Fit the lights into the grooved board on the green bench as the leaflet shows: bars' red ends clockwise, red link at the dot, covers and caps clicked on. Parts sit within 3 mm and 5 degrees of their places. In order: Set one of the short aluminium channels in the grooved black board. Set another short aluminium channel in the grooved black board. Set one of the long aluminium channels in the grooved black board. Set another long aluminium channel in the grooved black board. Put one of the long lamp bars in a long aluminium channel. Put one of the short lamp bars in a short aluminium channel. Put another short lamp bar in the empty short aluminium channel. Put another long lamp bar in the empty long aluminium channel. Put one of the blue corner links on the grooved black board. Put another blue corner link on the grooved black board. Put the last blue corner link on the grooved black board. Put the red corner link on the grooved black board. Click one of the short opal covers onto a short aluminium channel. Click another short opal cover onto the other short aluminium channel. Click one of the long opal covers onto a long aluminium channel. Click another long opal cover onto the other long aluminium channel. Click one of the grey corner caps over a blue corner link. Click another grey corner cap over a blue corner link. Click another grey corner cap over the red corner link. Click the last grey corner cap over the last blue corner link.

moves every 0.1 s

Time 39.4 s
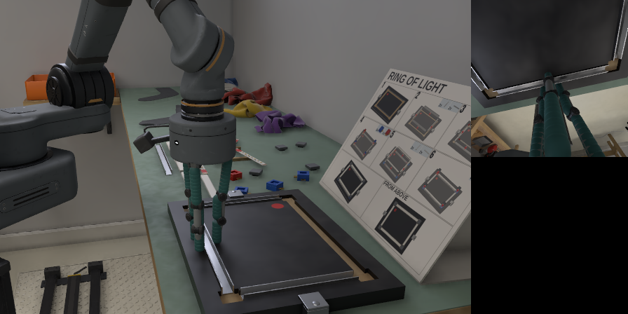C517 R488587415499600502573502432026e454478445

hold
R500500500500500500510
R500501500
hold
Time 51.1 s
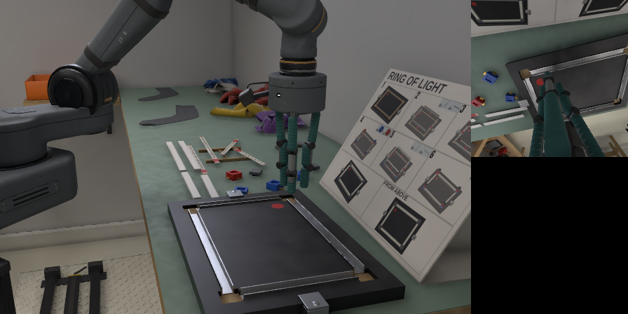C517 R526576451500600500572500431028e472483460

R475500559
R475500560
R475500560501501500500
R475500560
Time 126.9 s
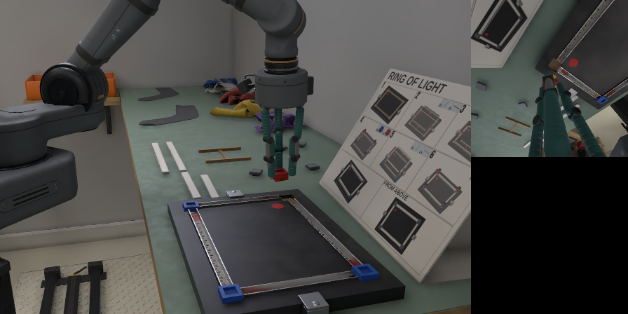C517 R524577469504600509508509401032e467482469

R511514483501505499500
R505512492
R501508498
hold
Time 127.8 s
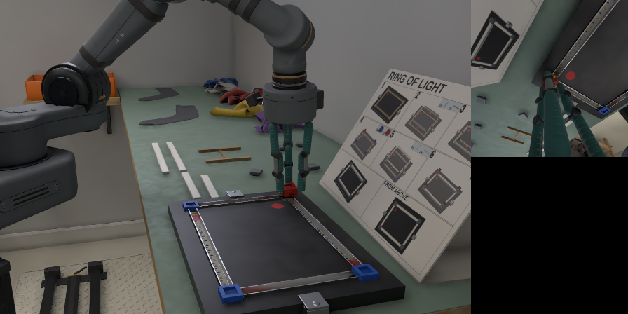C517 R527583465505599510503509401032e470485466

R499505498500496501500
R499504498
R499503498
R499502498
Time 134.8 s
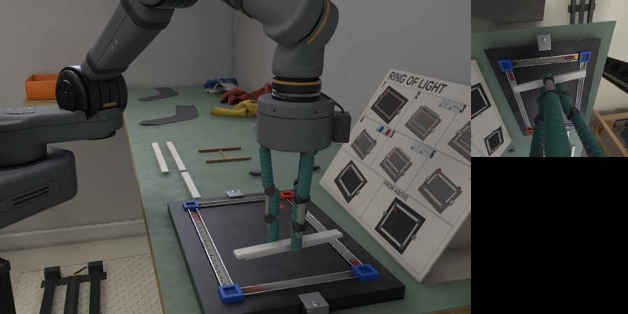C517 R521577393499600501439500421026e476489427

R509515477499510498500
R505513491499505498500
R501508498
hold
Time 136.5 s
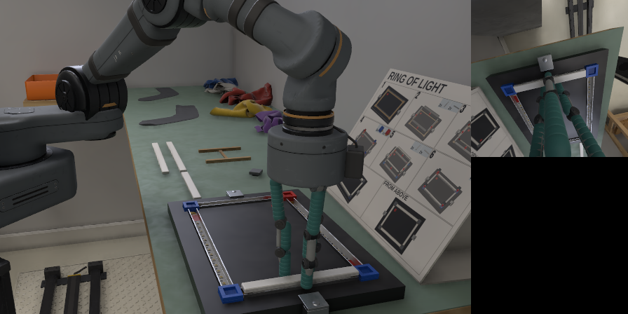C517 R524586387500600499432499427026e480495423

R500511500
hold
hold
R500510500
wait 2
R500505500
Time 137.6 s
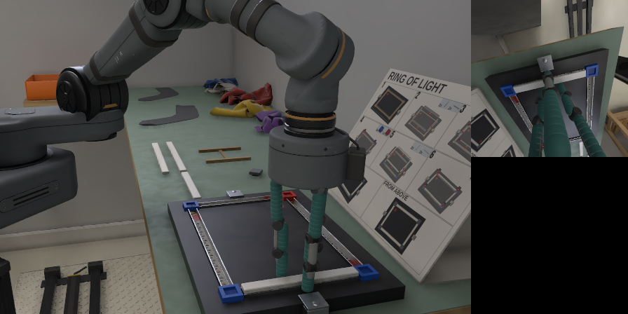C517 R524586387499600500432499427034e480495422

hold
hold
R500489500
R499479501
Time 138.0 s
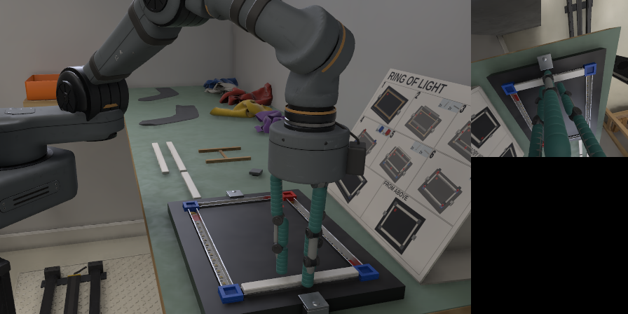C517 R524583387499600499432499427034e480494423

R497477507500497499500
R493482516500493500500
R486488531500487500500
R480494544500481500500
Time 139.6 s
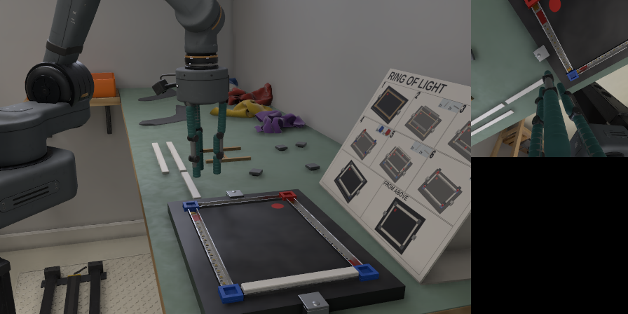C517 R483576470501600499550499413034e435469476

R475505553501477501500
R478511549501479501500
R484519536501485501500
R490524522501491500500
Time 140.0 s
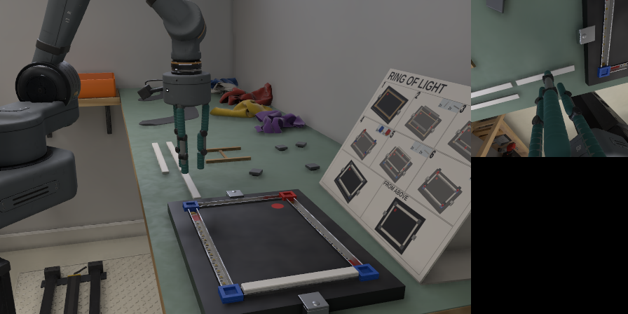C517 R473582488500600500572500430034e429469484

R496519509
R499510502501499500500
R500504500
hold
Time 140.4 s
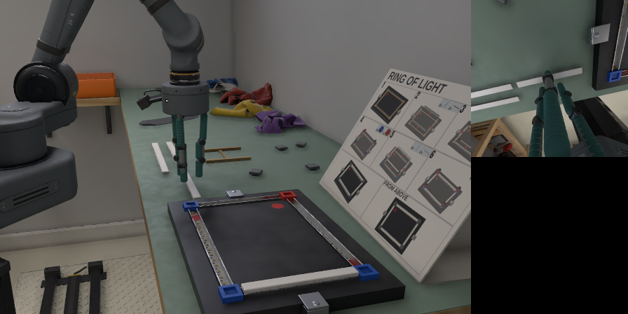C517 R473586490500600500573500432034e431471485

hold
R500506499
R500511499499501500500
R500512500
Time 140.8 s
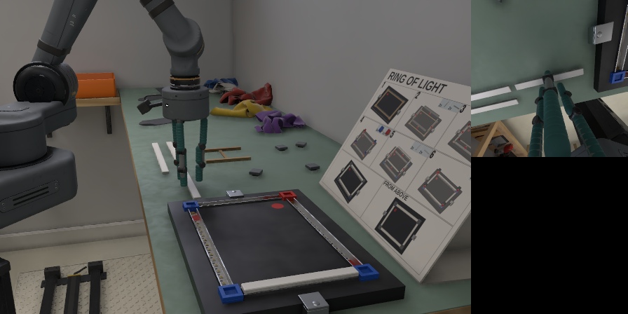C517 R473589490500600500573500431034e433472485

R500509500
R500505500
R500502500
R500501500
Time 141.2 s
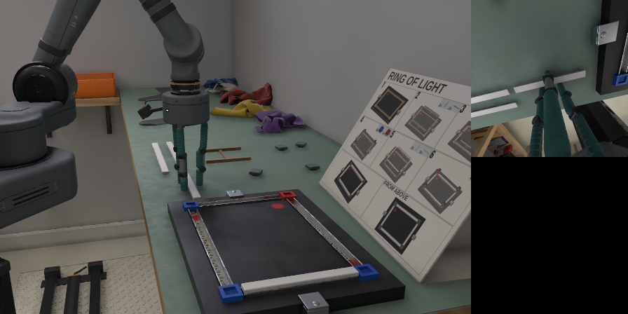C517 R473592490500600500573500431034e435473486

hold
hold
R500500500500500500484
hold
hold
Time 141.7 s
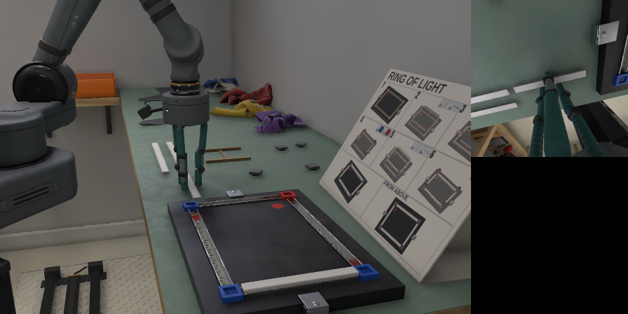C517 R473592490500600500573500431028e435473486

hold
hold
hold
hold
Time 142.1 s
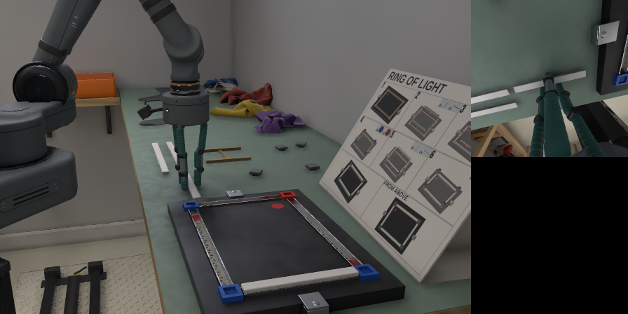C517 R473592490500600500573500431027e435473486

hold
R500489500
R500477499
R502468497500504500500
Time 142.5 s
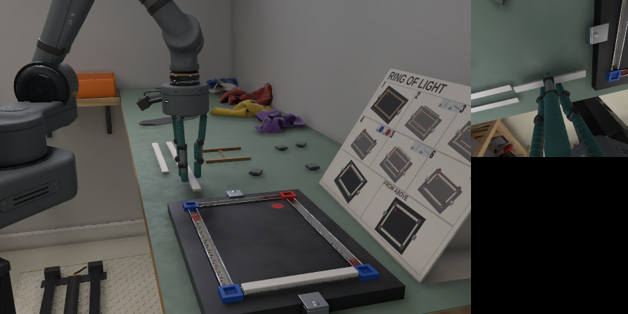C517 R473585489500600500572500431026e431471485

R506466494500509500500
R512475488500517500500
R516488483501525501500
R519497479501530501500
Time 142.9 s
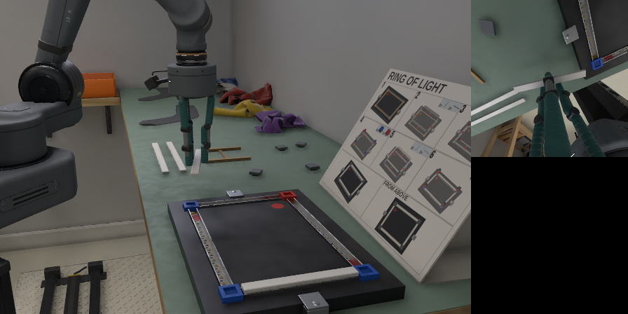C517 R478576484500600500548500412026e429469482

R521500477500532500500
R521500477500532500500
R521500477500532499500
R521500477500532499500
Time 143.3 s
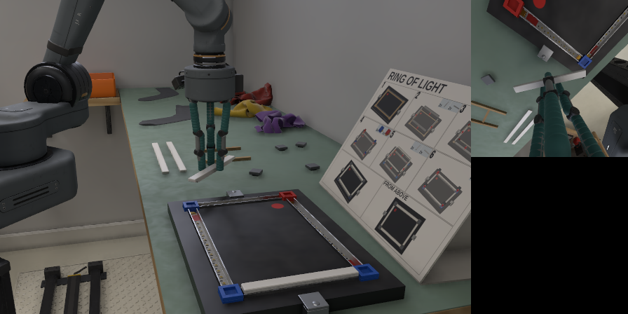C517 R488576474500600500501500400026e437470478

R520500477500532500500
R520500477500532500500
R520500478499532500500
R519503479499530499500
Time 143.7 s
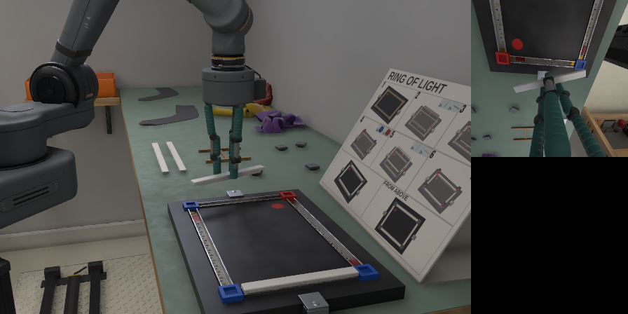C517 R497576464499600500454500411026e446473474

R518506481500527499500
R513511486500520499500
R508515492500512499500
R503513497500506499500
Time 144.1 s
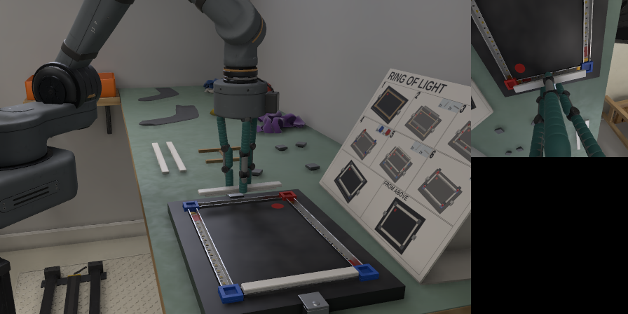C517 R502581459500600500432500427026e453476470

R500508499
hold
hold
hold
R500501500
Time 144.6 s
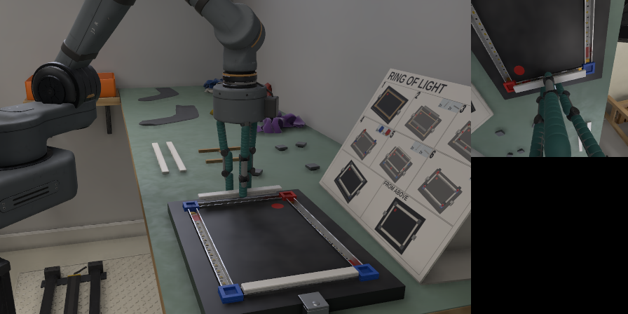C517 R502583459500600500431501427026e453477470

R500504500499499501500
R500506500
R501506500
R500505500
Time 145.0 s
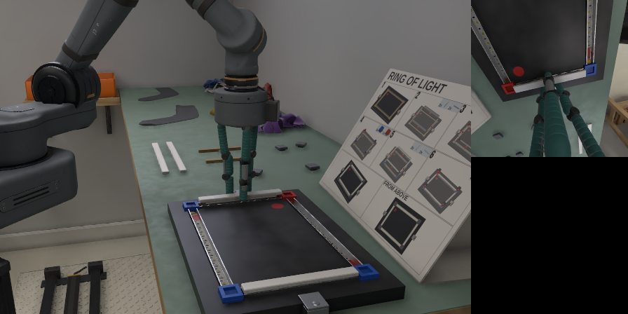C517 R502585459500600499432499427026e455478470

R499505500
R500506500
R500506500
R500508500
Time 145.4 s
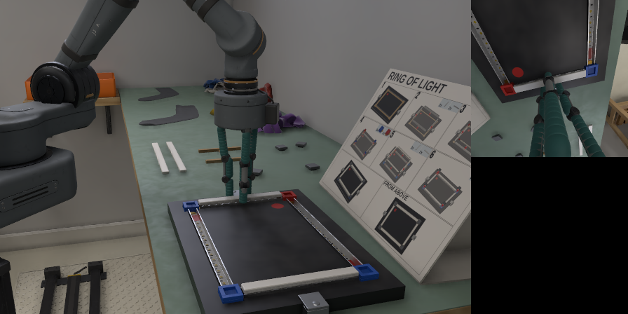C517 R502586459500600499432499427026e455478470

R500509500
hold
hold
R500504500500500501490
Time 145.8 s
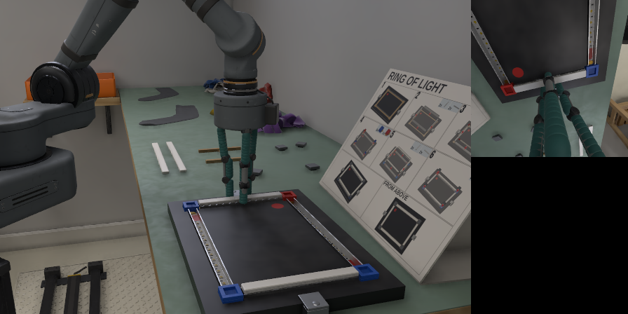C517 R502586459500600499432499427026e455479470

R500501500500500501510
R500500500500500500508
hold
hold
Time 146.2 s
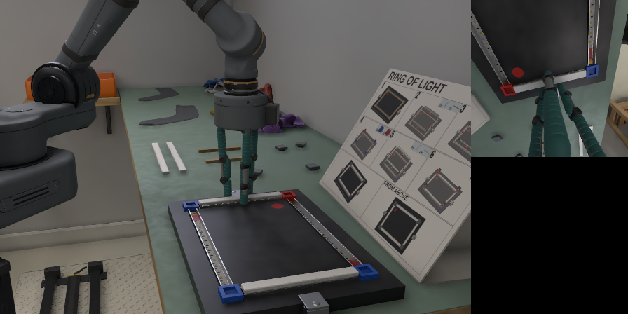C517 R502586459500600499432499427034e455478470

hold
hold
R500489500
R499479501
R496477507500497501500
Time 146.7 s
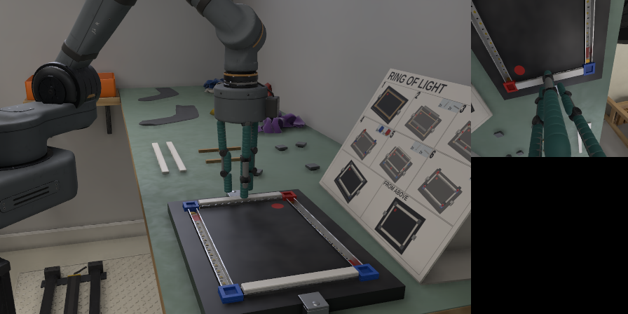C517 R502582459500600499432499427034e453477470

R492481515501492501500
R486489529500485500500
R480495542500479500500
R475498551500475500500
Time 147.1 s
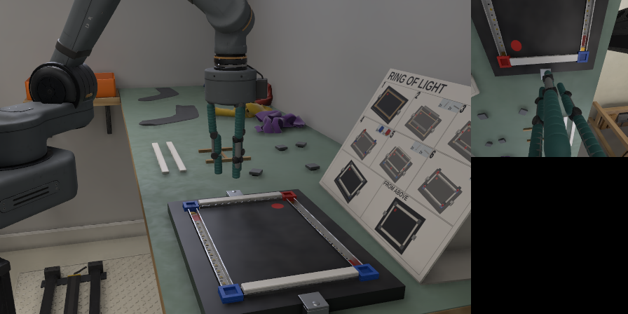C517 R496576471500600499449499414034e445473476

R474500554500472501500
R473500555501471501500
R473500555501472501500
R473500555501473500500e477501523
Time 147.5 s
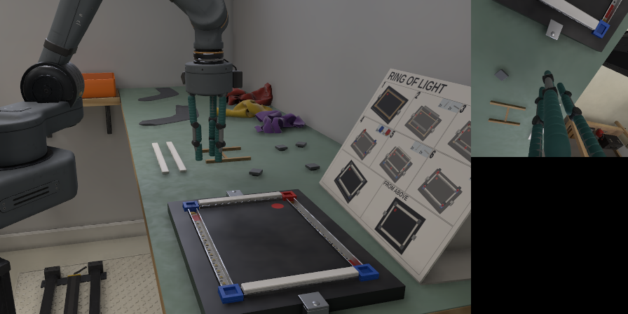C517 R485576491500600499484499401034e434471486

R473501555501473500500
R472500555501472500500
R474500554500472500500
R474500555501472500500
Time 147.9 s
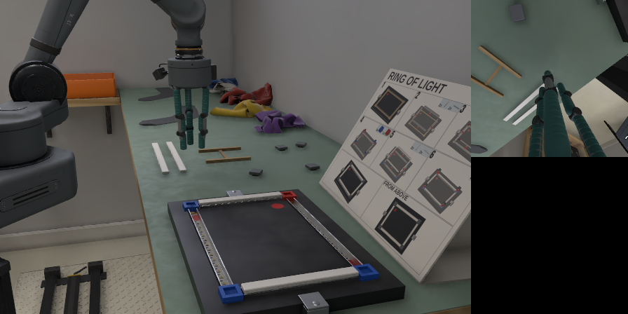C517 R471576518500600499531499405034e425472496

R473501555501472501500
R475505551501474500500
R478511547501477500500
R484519534501483500500
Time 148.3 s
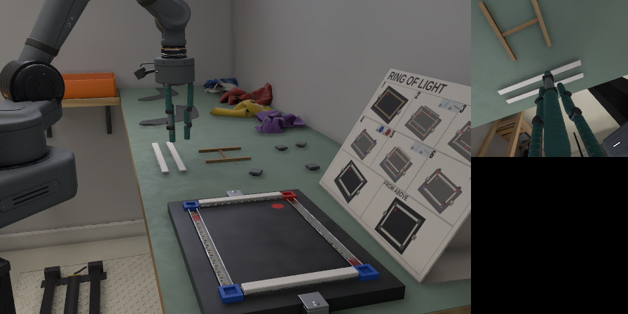C517 R459578540500600499566499425034e421475506

R490525521501489500500
R496520509
R500511502
hold
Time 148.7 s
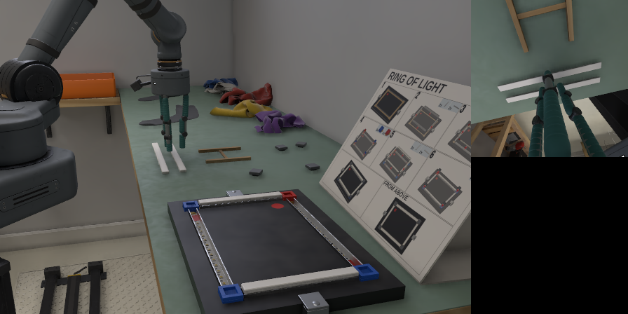C517 R456586546500600499573499432034e422478512

R501501499501500500500
R500500500
hold
hold
hold
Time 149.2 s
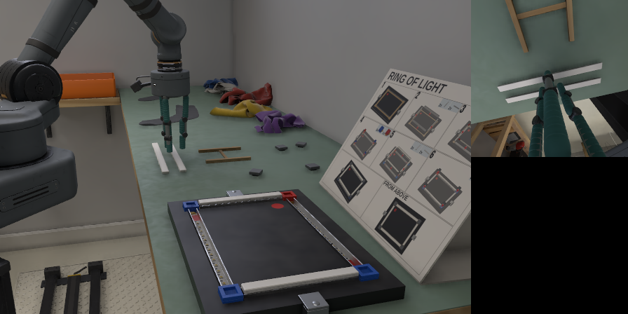C517 R456586545500600500573500432034e422478511

R500506500
R500511499
R500511499
R500509500
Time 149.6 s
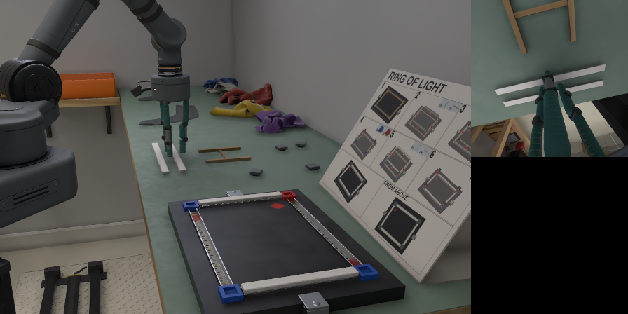C517 R457590545500600500573500432034e424479512

R500506500
hold
hold
R500500500500500500484
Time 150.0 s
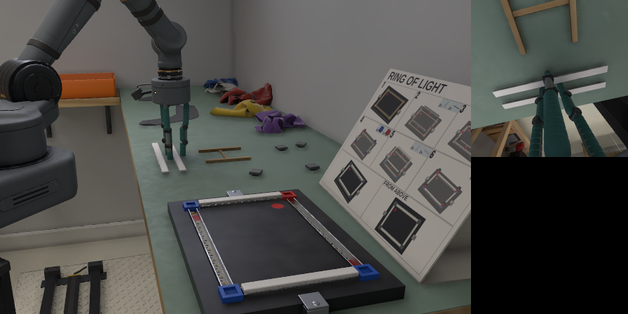C517 R457592545500600500573500432034e424480513

hold
hold
hold
hold
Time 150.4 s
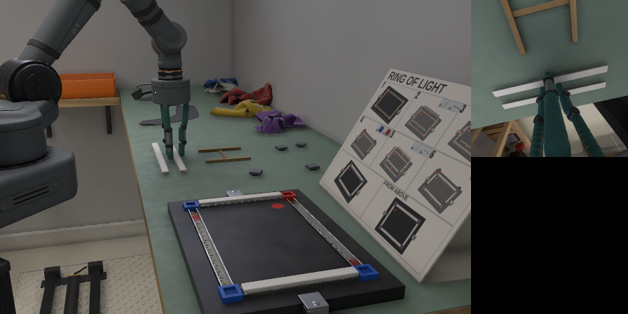C517 R457592545500600500573500432027e424480513

hold
hold
hold
R500489500
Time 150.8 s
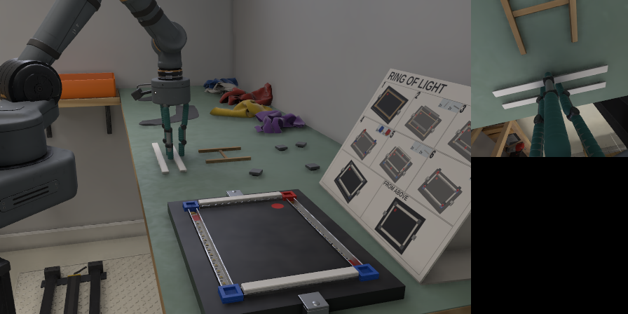C517 R456591545500600500573500432026e424480513

R500478499
R504468493
R509465485
R518474472
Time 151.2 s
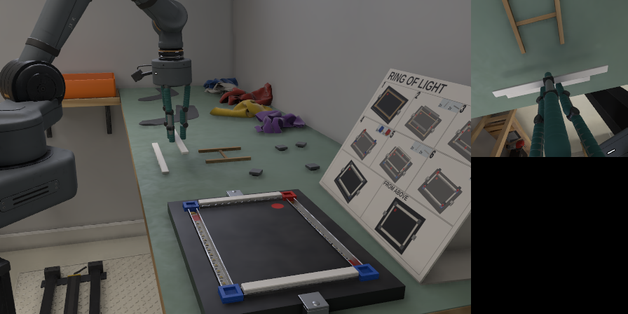C517 R459577541501600501573500432026e421475507

R526488459499500501500
R532497451
R534500448
R534500447
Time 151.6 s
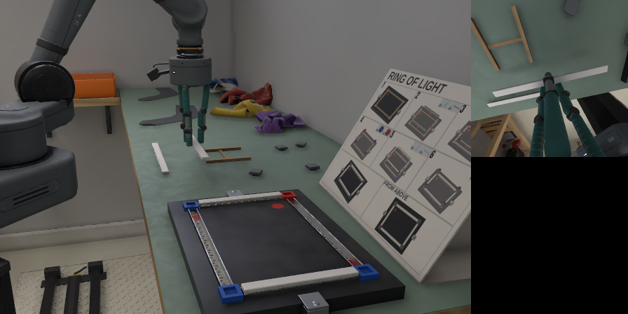C517 R474576520499600501573501432026e428472497

R533500447
R533500447
R533500448
R533500448
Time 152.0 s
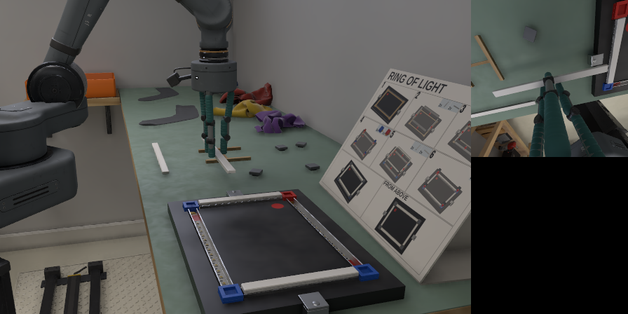C517 R489576497499600501573501432026e438471488

R533500447e524507479
R534500447e525507477
R533500447
R534500448
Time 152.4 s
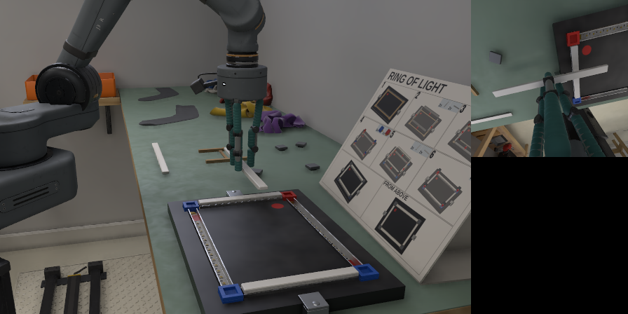C517 R504576474499600500573501432026e451474477

R534500448
R533500448
R533500447
R534500447
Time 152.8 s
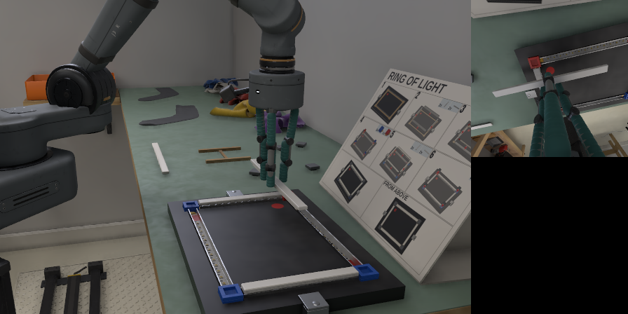C517 R518576455499600500573501432026e465479464

R533501448
R532504450
R529507455
R521511468
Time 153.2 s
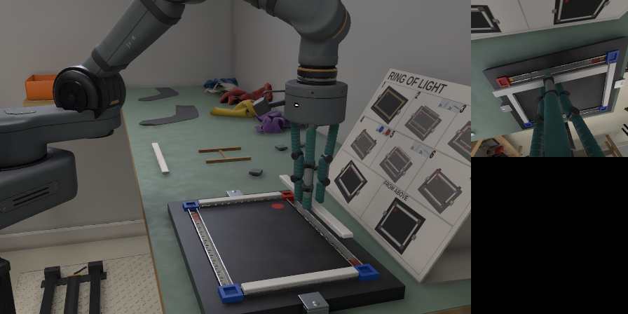C517 R534578431498600500573501432026e479486450

R513515481
R505513492
R501508499
R500503501
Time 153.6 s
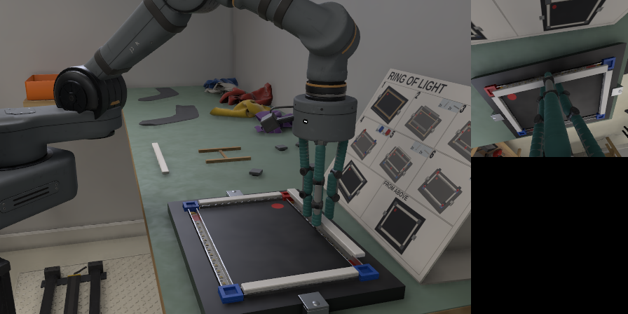C517 R536583428499600500573501432026e483490446

hold
hold
hold
R500502500
R500505499
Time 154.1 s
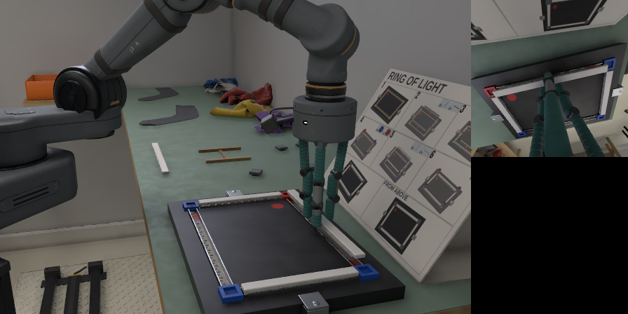C517 R536584428500600500573500432026e483490446

R500506499
R499506500
R499505500
R500505500
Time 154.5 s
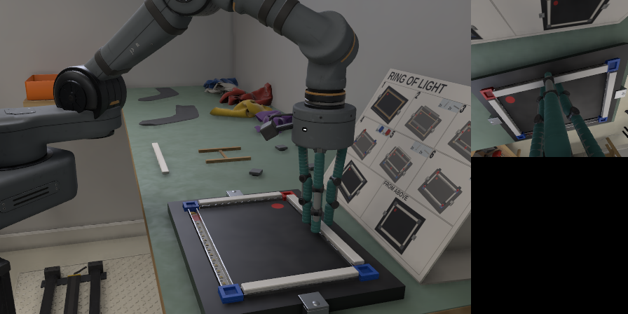C517 R536586428500600500573501432026e484491446

R500505500
R500508500
R500510500500500500500
R500511500
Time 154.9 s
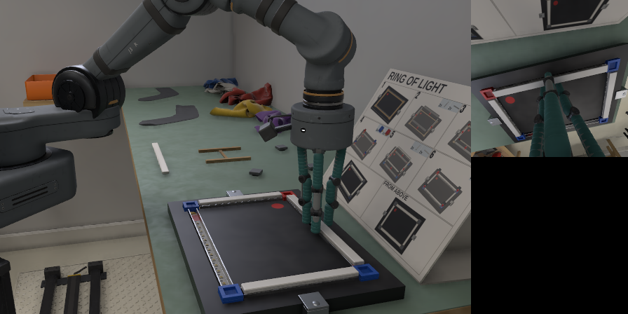C517 R536586428501600501573500432026e484491446

hold
hold
R500505500
R500501500500500501510
R500500500500500501508
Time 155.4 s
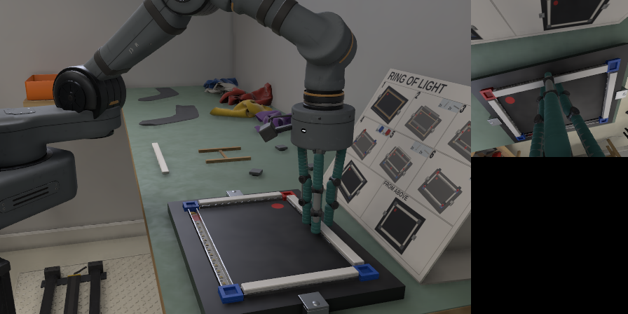C517 R536586428500600501573500432027e483491446

hold
hold
hold
hold
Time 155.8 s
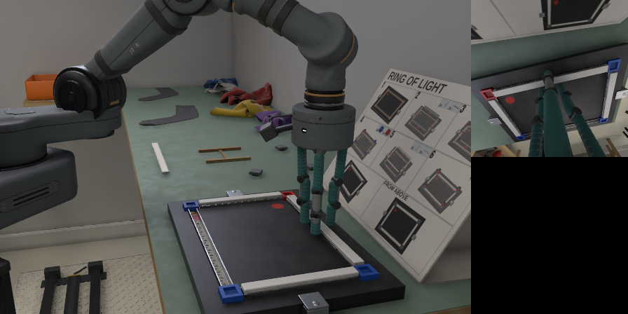C517 R536586428500600501573500432034e484491446

R500489500
R500479501
R495477506
R489482515
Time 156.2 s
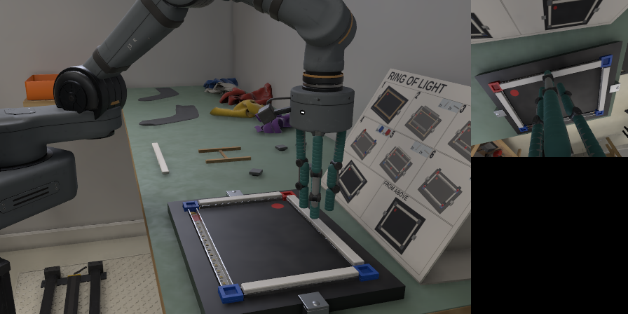C517 R534578430500600501573500432034e481488447

R480489528
R471495540
R465498548
R462499551
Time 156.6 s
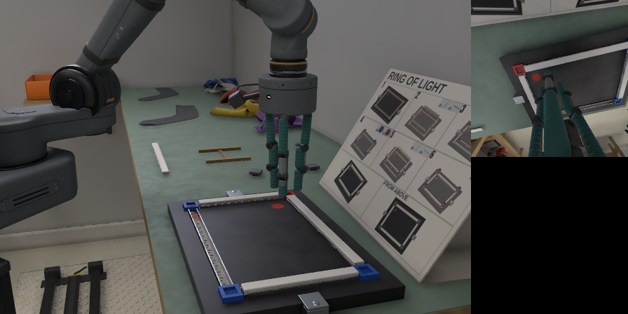C517 R521576447501600500573500432034e469480458

R462500551
R463500551
R462500552e466492533
R462500552
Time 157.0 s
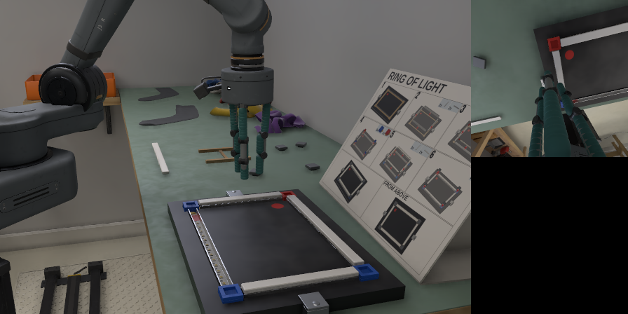C517 R504576469501600500573500432034e453474472

R461500553
R462500551
R462500551
R462500551
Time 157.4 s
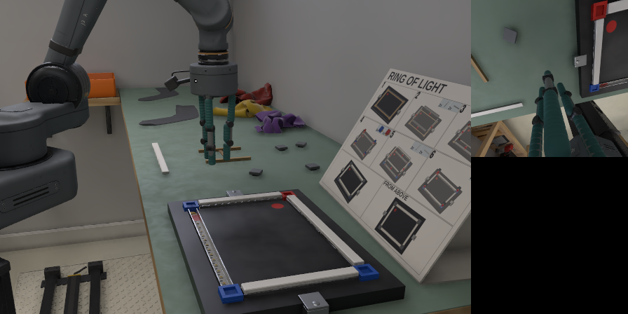C517 R486576492501600500573500432034e438471483

R461500552
R462500552
R463500552
R463500551
